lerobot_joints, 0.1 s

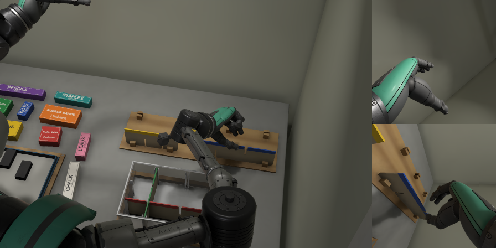R joints 85 48 -102 92 23 -63 40, 622 -295 102, 23 -63 -74, 95 30 4, 32, tips 15 23 124, 24 70 125, 6 70 125, -10 40 66, -21 39 60. L joints 42 1 -19 131 0 -64 96, 502 33 555, 58 -81 12, -78 -59 -23, 96, tips 15 12 123, 21 -106 124, 4 -106 125, -13 -107 122, -28 -104 102. Torso joints 299. Camera -200 -545 1158, 58 28 -76, 45 -89 2
{"right_j1.pos": 85.0, "right_j2.pos": 47.6, "right_j3.pos": -101.9, "right_j4.pos": 91.8, "right_j5.pos": 23.4, "right_j6.pos": -62.9, "right_j7.pos": 39.6, "right_grip.pos": 33, "right_thumb_x.pos": 15.3, "right_thumb_y.pos": 23.0, "right_thumb_z.pos": 124.1, "right_index_x.pos": 23.5, "right_index_y.pos": 69.7, "right_index_z.pos": 125.4, "right_middle_x.pos": 6.1, "right_middle_y.pos": 70.2, "right_middle_z.pos": 125.4, "right_ring_x.pos": -9.7, "right_ring_y.pos": 40.3, "right_ring_z.pos": 65.7, "right_little_x.pos": -21.4, "right_little_y.pos": 39.1, "right_little_z.pos": 59.6, "left_j1.pos": 42.1, "left_j2.pos": 1.1, "left_j3.pos": -18.5, "left_j4.pos": 131.4, "left_j5.pos": 0.4, "left_j6.pos": -63.9, "left_j7.pos": 95.7, "left_grip.pos": 100, "left_thumb_x.pos": 15.1, "left_thumb_y.pos": 12.0, "left_thumb_z.pos": 123.1, "left_index_x.pos": 21.1, "left_index_y.pos": -105.6, "left_index_z.pos": 124.2, "left_middle_x.pos": 4.0, "left_middle_y.pos": -106.2, "left_middle_z.pos": 125.3, "left_ring_x.pos": -12.6, "left_ring_y.pos": -106.9, "left_ring_z.pos": 121.5, "left_little_x.pos": -28.1, "left_little_y.pos": -104.4, "left_little_z.pos": 102.2, "t1.pos": 298.9}

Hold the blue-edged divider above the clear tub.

{"right_j1.pos": 84.0, "right_j2.pos": 47.6, "right_j3.pos": -101.9, "right_j4.pos": 91.5, "right_j5.pos": 22.5, "right_j6.pos": -62.5, "right_j7.pos": 40.8, "right_grip.pos": 24, "right_thumb_x.pos": 15.2, "right_thumb_y.pos": 27.0, "right_thumb_z.pos": 124.1, "right_index_x.pos": 23.5, "right_index_y.pos": 64.7, "right_index_z.pos": 125.4, "right_middle_x.pos": 6.1, "right_middle_y.pos": 65.1, "right_middle_z.pos": 125.5, "right_ring_x.pos": -9.8, "right_ring_y.pos": 40.3, "right_ring_z.pos": 65.8, "right_little_x.pos": -21.5, "right_little_y.pos": 38.9, "right_little_z.pos": 59.9, "left_j1.pos": 42.1, "left_j2.pos": 1.1, "left_j3.pos": -18.5, "left_j4.pos": 131.4, "left_j5.pos": 0.4, "left_j6.pos": -63.9, "left_j7.pos": 95.7, "left_grip.pos": 100, "left_thumb_x.pos": 15.0, "left_thumb_y.pos": 12.0, "left_thumb_z.pos": 123.1, "left_index_x.pos": 21.1, "left_index_y.pos": -105.6, "left_index_z.pos": 124.2, "left_middle_x.pos": 4.0, "left_middle_y.pos": -106.2, "left_middle_z.pos": 125.3, "left_ring_x.pos": -12.6, "left_ring_y.pos": -106.9, "left_ring_z.pos": 121.5, "left_little_x.pos": -28.1, "left_little_y.pos": -104.4, "left_little_z.pos": 102.2, "t1.pos": 298.9}
